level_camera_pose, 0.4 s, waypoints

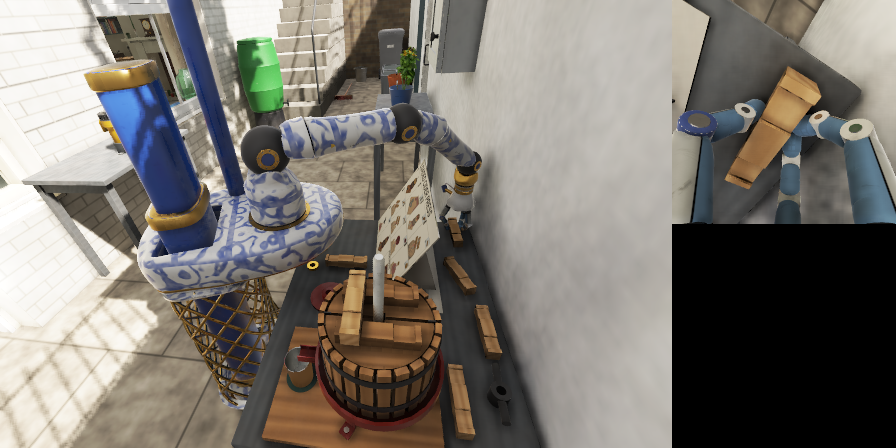R 386 679 880, 0 100 0, 99 0 -14, 21, tips 0 -27 147, 7 13 140, -6 13 140. Base. Camera 701, -4 58 81, 100 8 0
R596670470500600500599500486021t500500500i500500500m500500500 B500500500

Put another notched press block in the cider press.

R596666469501600499599499486006t500526488i489485491m511485491
